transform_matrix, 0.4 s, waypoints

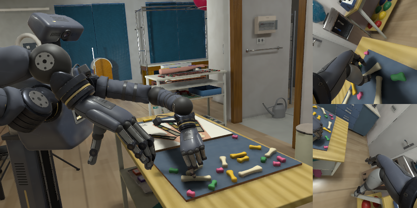R 398 -433 250, 0 0 -100, 100 0 0, 96, tips 15 -12 123, 21 106 124, 4 106 125, -13 107 122, -28 104 102. L 538 -110 50, 20 0 -98, -2 100 0, 19, tips 15 -23 124, 15 -71 125, 6 -44 74, -10 -40 66, -22 -39 60. Base. Camera 542 -878 463, -14 96 -23, 99 12 -8
right matrix: 0.000 1.000 0.000 0.398 1.000 0.000 0.001 -0.433 0.001 0.000 -1.000 0.250; gripper: 0.096; thumb: 0.015 -0.012 0.123; index: 0.021 0.106 0.124; middle: 0.004 0.106 0.125; ring: -0.013 0.107 0.122; little: -0.028 0.104 0.102
left matrix: -0.979 -0.019 0.204 0.538 -0.019 1.000 0.003 -0.110 -0.204 0.000 -0.979 0.050; gripper: 0.019; thumb: 0.015 -0.023 0.124; index: 0.015 -0.071 0.125; middle: 0.006 -0.044 0.074; ring: -0.010 -0.040 0.066; little: -0.022 -0.039 0.060
base: 0.000 0.000 0.000

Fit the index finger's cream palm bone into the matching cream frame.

right matrix: 0.000 1.000 0.000 0.398 1.000 0.000 0.000 -0.434 0.000 0.000 -1.000 0.250
left matrix: -0.979 -0.007 0.202 0.544 -0.006 1.000 0.002 -0.108 -0.202 0.001 -0.979 0.039; middle: 0.006 -0.044 0.075; ring: -0.010 -0.040 0.067; little: -0.021 -0.039 0.060
